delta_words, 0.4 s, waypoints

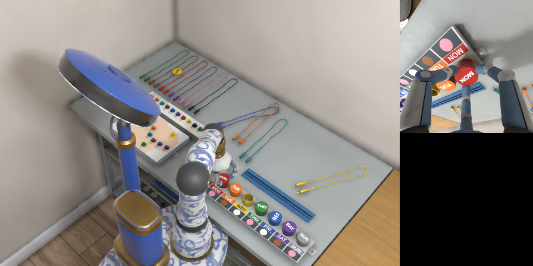R 109 1429 1126, 18 98 3, 33 -9 94, 41, tips 0 -27 146, 24 14 146, -26 15 146. Base. Camera 1487, 1 73 69, 100 -2 0

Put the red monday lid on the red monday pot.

R right 2 down 5 away 1 tipnear 1 tipleft 5 close 15t500511496i485492493m517491493 B500500500
